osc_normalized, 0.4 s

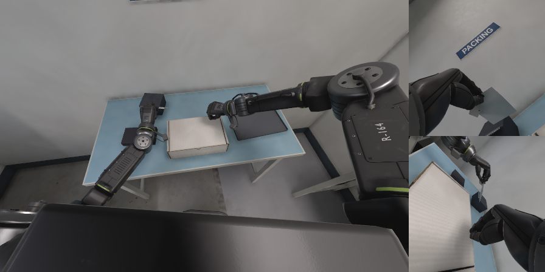R 567 -3 137, 26 13 -96, 26 94 20, 0, tips 12 35 104, 18 43 106, 4 41 105, -11 42 103, -23 70 92. L 583 263 171, 86 5 -51, -51 -3 -86, 0, tips 12 -35 104, 18 -41 105, 3 -43 105, -10 -40 101, -23 -40 92. Base. Head 4 58. Camera 123 5 679, 53 3 -85, 6 -100 0

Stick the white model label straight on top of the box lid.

[0.000, 0.000, 0.000, 0.000, 0.000, 0.000, 1.00, 0.000, 0.000, 0.000, 0.000, 0.000, 0.000, 0.000, 0.000, 0.000, 0.000, 0.000, 0.000, 0.000, -0.011, 0.000, -0.274, -0.511, 0.000, 0.012, -0.062, 0.095, 1.00, 0.000, 0.000, 0.000, 0.000, 0.000, 0.000, 0.000, 0.000, 0.000, 0.000, 0.000, 0.000, 0.000, 0.000, 0.000, 0.000, 0.000, 0.000, 0.000, 0.000]
